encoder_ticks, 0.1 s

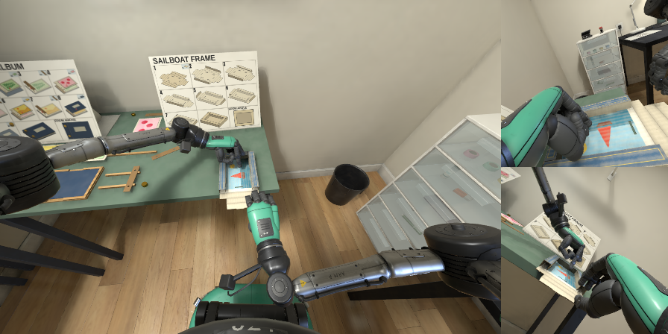R joints 53 36 -108 125 -53 -88 100, 383 3 34, 71 16 -69, 67 14 73, 16, tips 15 31 124, 21 63 125, 4 62 125, -12 63 122, -27 65 109. L joints 85 36 -101 68 -24 50 107, 543 51 31, -23 -42 -88, -32 88 -34, 0, tips 21 -44 80, 17 -48 125, 6 -44 74, -10 -40 66, -22 -39 60. Torso joints 208. Base. Head 1 41. Camera 156 1 490, 63 1 -77, 1 -100 0
2647,2463,818,3473,1449,1047,3188,16,15,31,124,21,63,125,4,62,125,-12,63,122,-27,65,109,3013,2461,895,2820,1774,2615,3261,0,21,-44,80,17,-48,125,6,-44,74,-10,-40,66,-22,-39,60,208,0,0,2048,2057,2514

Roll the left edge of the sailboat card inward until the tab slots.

2607,2392,827,3417,1433,990,3177,24,15,27,124,21,66,125,4,66,125,-12,66,122,-27,69,109,3005,2454,900,2807,1781,2623,3254,0,21,-45,80,17,-48,125,6,-44,75,-10,-40,66,-23,-39,59,208,0,0,2048,2058,2515
